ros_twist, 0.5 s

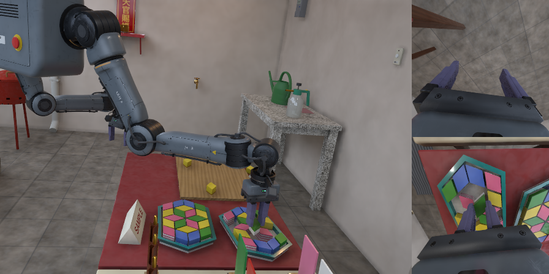R 184 -762 829, 0 -1 -100, -78 63 -1, 26. L 497 139 763, 0 0 -100, 0 100 0, 94. Base. Camera -658 -1090 1340, 81 51 -30, 56 -82 11

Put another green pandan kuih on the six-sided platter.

right_twist: {linear: {x: -0.004, y: 0.004, z: -0.039}, angular: {x: 0.00, y: 0.02, z: 0.00}}
right_gripper: {position: 0.024}
left_twist: {linear: {x: 0.000, y: 0.000, z: 0.000}, angular: {x: 0.00, y: 0.00, z: 0.00}}
left_gripper: {position: 0.094}
cmd_vel: {linear: {x: 0.000, y: 0.000}, angular: {z: 0.000}}
